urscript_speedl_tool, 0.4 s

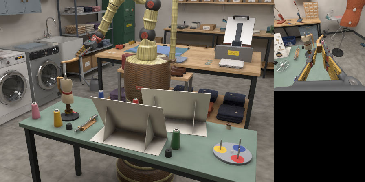R -432 435 1917, -48 44 -76, -85 0 53, 19. Base. Camera 805, 0 35 94, 100 -1 0

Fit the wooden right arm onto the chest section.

speedl(in_tool([0.205, -0.012, -0.070, 0.11, -0.05, 0.16]), a=5)
rq_move(238)
set_base([0.000, 0.000, 0.000])
